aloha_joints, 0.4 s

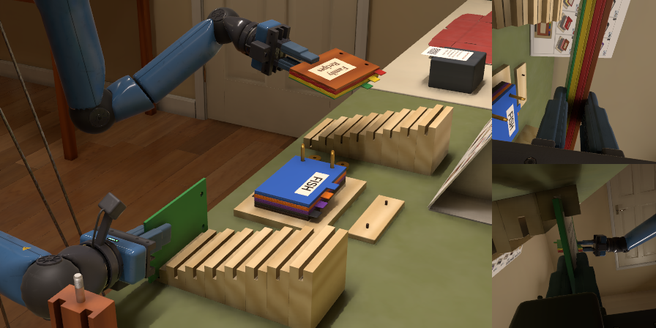R joints 33 -12 112 -97 107 -82, 381 -161 900, 30 94 -18, -95 30 0, 8. L joints 37 1 121 67 -75 -142, 538 311 1013, 87 -46 -18, 17 -7 98, 19. Torso joints 616. Base. Camera 711 -1056 1476, -19 88 -44, 98 21 -1
[0.644, 0.010, 2.120, 1.168, -1.309, -2.474, 0.20, 0.582, -0.207, 1.962, -1.701, 1.872, -1.434, 0.09, 0.616, 0.000, 0.000, 0.000]

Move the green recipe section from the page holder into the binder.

[0.644, 0.009, 2.119, 1.173, -1.305, -2.479, 0.01, 0.515, -0.157, 2.116, -1.684, 1.857, -0.917, 0.00, 0.616, 0.000, 0.000, 0.000]
